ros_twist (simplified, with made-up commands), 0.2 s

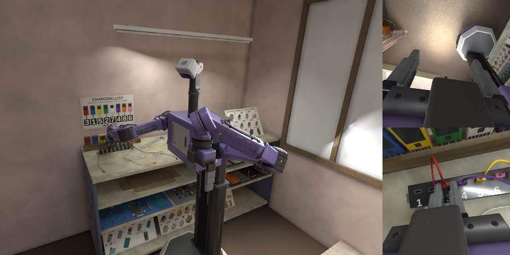R 356 -714 58, 0 -65 -76, -100 1 -2, 15. L 307 466 348, 0 0 -100, 0 -100 0, 94. Base. Camera 704 1031 753, -51 -81 -30, -85 52 4

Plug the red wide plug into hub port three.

right_twist: {linear: {x: -0.001, y: 0.000, z: -0.003}, angular: {x: 0.00, y: 0.00, z: 0.00}}
right_gripper: {position: 0.000}
left_twist: {linear: {x: 0.000, y: 0.000, z: 0.000}, angular: {x: 0.00, y: 0.00, z: 0.00}}
left_gripper: {position: 0.094}
cmd_vel: {linear: {x: 0.000, y: 0.000}, angular: {z: 0.00}}
